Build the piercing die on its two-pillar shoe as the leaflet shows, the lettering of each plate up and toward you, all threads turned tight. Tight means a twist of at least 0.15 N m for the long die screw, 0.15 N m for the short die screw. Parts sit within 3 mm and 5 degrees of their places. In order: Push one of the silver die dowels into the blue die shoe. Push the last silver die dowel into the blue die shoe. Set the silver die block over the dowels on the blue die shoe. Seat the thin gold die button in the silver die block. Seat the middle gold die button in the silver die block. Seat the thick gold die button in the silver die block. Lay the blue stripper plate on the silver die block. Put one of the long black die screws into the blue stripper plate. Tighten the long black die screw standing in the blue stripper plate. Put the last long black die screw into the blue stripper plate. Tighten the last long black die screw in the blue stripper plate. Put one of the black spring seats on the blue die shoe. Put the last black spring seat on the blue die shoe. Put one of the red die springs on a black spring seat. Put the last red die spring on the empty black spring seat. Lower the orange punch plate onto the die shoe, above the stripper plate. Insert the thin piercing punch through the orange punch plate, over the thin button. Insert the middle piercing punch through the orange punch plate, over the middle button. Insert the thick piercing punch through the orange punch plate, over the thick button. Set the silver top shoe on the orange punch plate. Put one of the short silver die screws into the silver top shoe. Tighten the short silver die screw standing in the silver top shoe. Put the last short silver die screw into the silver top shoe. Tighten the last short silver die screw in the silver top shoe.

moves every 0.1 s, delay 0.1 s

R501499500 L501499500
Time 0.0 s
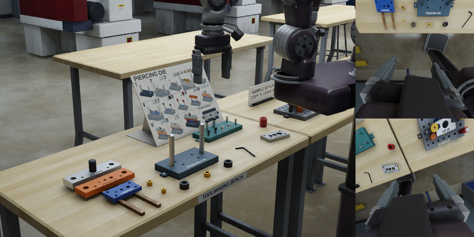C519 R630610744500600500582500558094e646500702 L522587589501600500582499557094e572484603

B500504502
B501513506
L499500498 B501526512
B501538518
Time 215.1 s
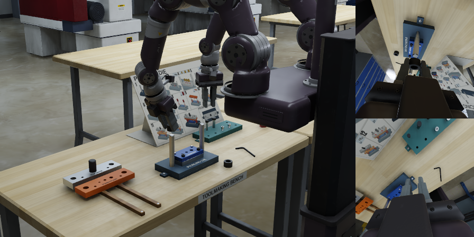C519 R526638687500600500596500527020e557522667 L492640632532589532429500570030e497526595

hold
hold
hold
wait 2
L502501500499500500500
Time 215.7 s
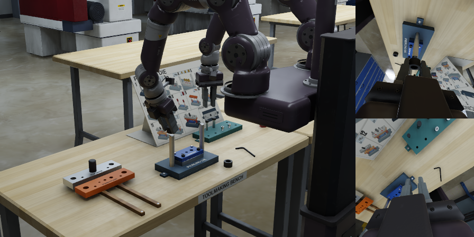C519 R526638687500600500596500527020e557522667 L492641632532589532429500570030e496527596

L502502501498500501500
L502503500
L501504500
L501506500
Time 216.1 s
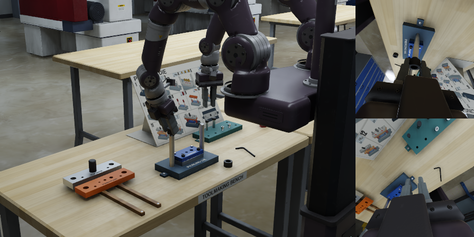C519 R526638687500600500596500527020e557522667 L492643632531590531429501570030e497527597

L501509499
L501515499
L501522500
L501530500
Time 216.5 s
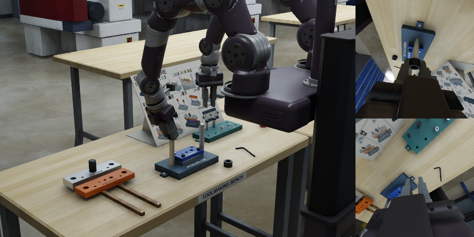C519 R526638687500600500596500527020e557522667 L492649632531590531429501570029e495531598

L501537500
L501538500
R501499500 L501536500
L501528500
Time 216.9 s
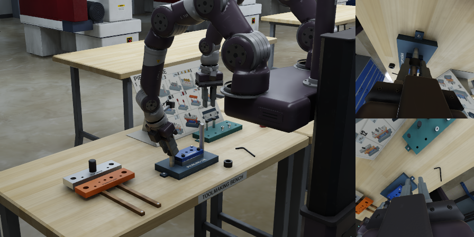C519 R526638687500600500596500527020e557522667 L492664632532590530429501570029e492545600

L501520500
L501513500
L501508500
L501503500500500500500
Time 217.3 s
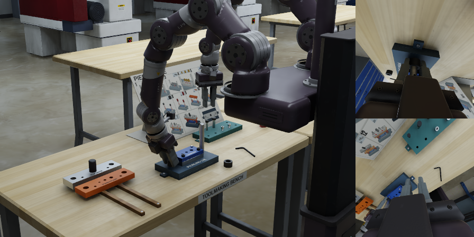C519 R526638687500600500596500527020e557522667 L492673632531590531429501570029e491554601

hold
hold
R503500494498502500500 L501501500500500500513
R507501486496505499532 L501500500
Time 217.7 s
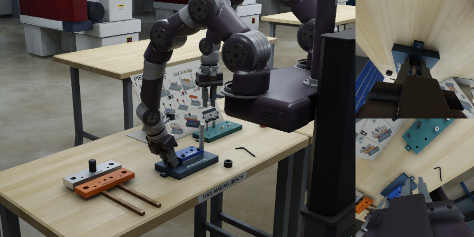C519 R526638687500600500596500526020e557522667 L492673632532590531429501570029e490555601

R512509474490510498500 L499494498
R516516465484517498500 L496486495
R517521460479523499500 L491479492500503500500
R516522459477527500500 L486474490500506500500
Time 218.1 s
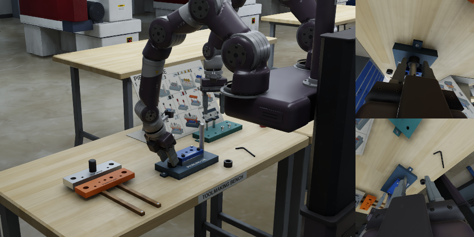C519 R531643675501598482600500507052e556524667 L490670631532590531429501571042e490553600

R514522460479529502500e504523515 L479469488499512500500e495488496
R513523460483531504500e507523509 L473466486499518501500e490479492
R514526460490533504500 L469465483497522505500
R515529461497533502500 L467465482494524510500
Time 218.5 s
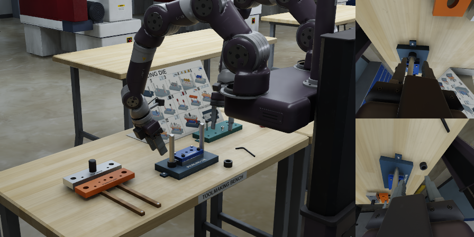C519 R536653658484590459593500464052e558533672 L480657626536590524445500583042e487544596

R516532467500529500500 L466468483491523517500
R514533474500522500500 L467470484491521522500
R509526485500513500500 L468472487493517522500
R504517495 L471476490494513519500
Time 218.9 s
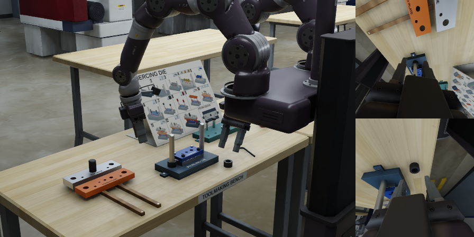C519 R542667645470589466574499432052e563545664 L466643619516599505474499597042e489531595

R501509500 L478485493496508513500
R500505500501501501500 L486493495498504507500
R501502499
L499499499500501501500
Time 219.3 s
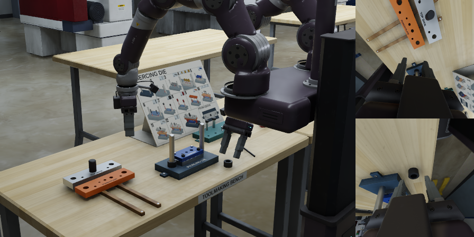C519 R542671645468589468572500430052e563551662 L457638616500600500484500599042e492524594

R501499500500500500500
R501500500
hold
hold
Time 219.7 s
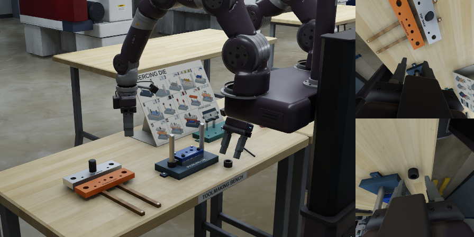C519 R542671645468589468572500430052e563551662 L457638616500600500485500599042e492524594

hold
hold
R500504500
R500509500
R500513500
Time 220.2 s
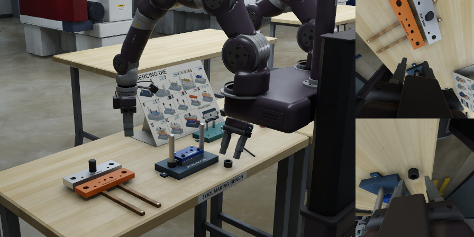C519 R542672645468589468572500430052e563552662 L457638616500600500485500599042e492524594

R500515500
R501512499
R501507499
R501503500
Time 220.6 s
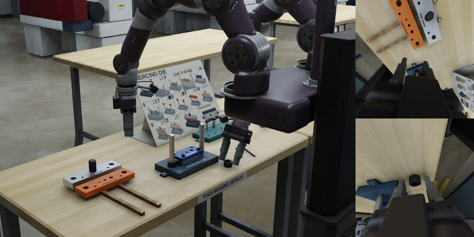C519 R541678645468589467572500430052e562558662 L457638616500600500485500599042e492524594

hold
hold
R501499499500500500460
R501499499500500500460
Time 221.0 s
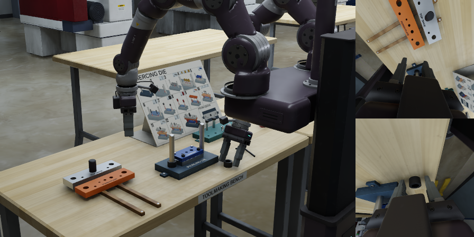C519 R541679645468589468572500430052e562558662 L457638616500600500485500599042e492524594

R501500500500500500460
R501500500500500500490
R501500500500500500490
R501500500500500500490
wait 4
R501492500
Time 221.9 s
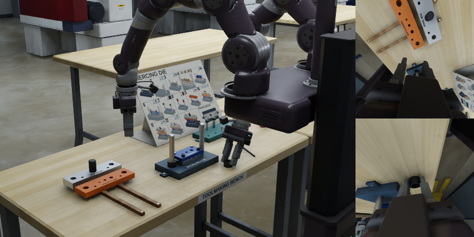C519 R541679645468589468572500430030e562558663 L457638616500600500485500599042e492525594

R500482500
R496468502
R492458505
R486453509
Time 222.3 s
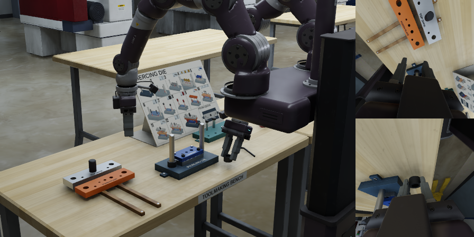C519 R541671645468589468571500430030e563551662 L457638616500600500485500599042e492525594

R480453513
R475455516
R472457518
R472460518
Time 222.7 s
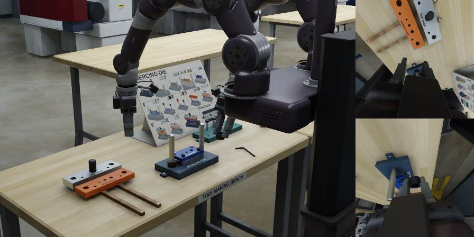C519 R533652651468589468572500430030e562532663 L457638616500600500485500599042e492525594

R473465517
R478478514
R484492511
R491502507
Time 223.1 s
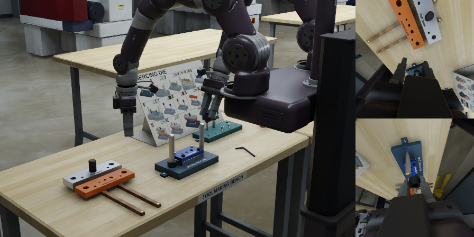C519 R521638658469589467572500430030e559521664 L457638616500600500485500599042e492524594

R497507502
R501507500
R501504500
hold
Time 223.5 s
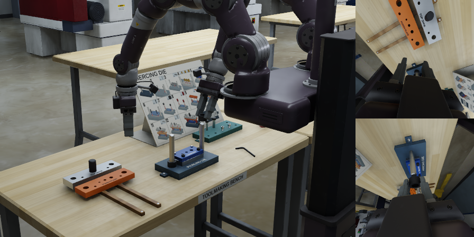C519 R519640660469589467572500430030e558524665 L457638616500600500485500599042e492524594

hold
hold
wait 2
R501502499500500501500
R500504499
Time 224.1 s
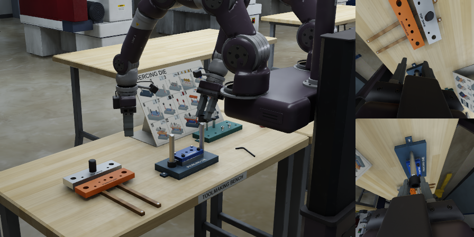C519 R519641660468589467572500430030e557524665 L457638616500600500485500599042e492524594

R500504499500500501500
R500504500
R501506500
R502509500
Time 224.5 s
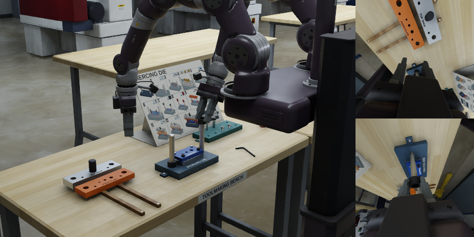C519 R518643659468589467572501430030e557527666 L457638616500600500485500599042e492524594

R501516499
R501523499
R501530500
R501535500500501501500
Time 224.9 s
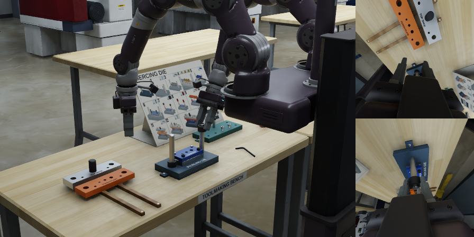C519 R518652659468589467572500430030e555533667 L457638616500600500485500599042e492524594

R502537500
R502535500
R501528500
R502520499
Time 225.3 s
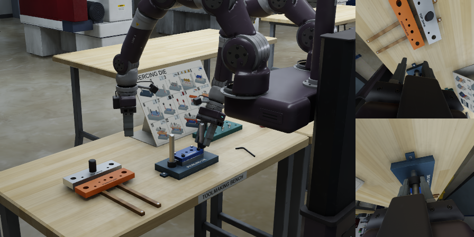C519 R518668659467588467572500430030e553548669 L457638616500600500485500599042e492524594

R501513500
R501508500
R501503500
hold
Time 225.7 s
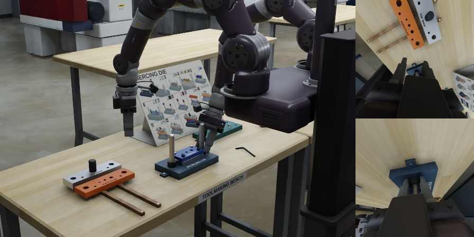C519 R518672659467588467571501430029e552555669 L457638616500600500485500599042e492524594

L501499500
hold
R501502500500500500513
hold
hold
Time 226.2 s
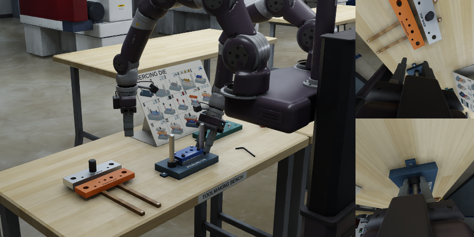C519 R518672659467588467571501430031e552555669 L457638616500600500485500599042e492524594

hold
R501499500
R503493502
R506485505
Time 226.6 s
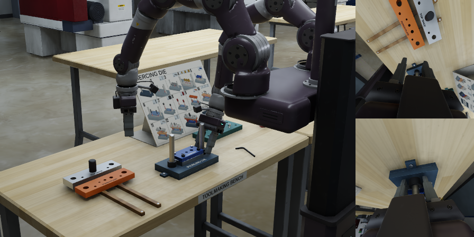C519 R518673660467588467571501430042e552555669 L457638616500600500485500599042e492524594

R509476508
R511468510
R510460512501500499500
R507455513503499496500
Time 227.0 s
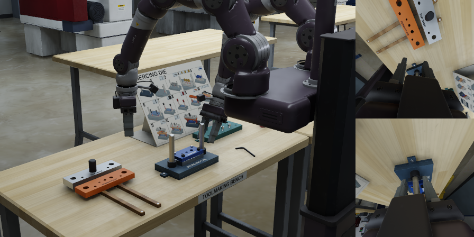C519 R522661664467589468571501430042e556546671 L457638616500600500485500599042e492524594

R501459512509499490500
R496465510515500484500
R491470507517500483500
R486476504515500485500
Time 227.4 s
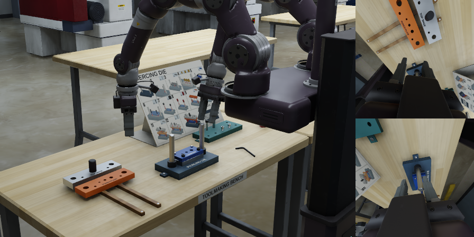C519 R522645669482597482571500430042e554527668 L457638616500600500485500599042e492524594

R485481503513500487500
R489488503510500491500
R493494502507500495500
R497498501
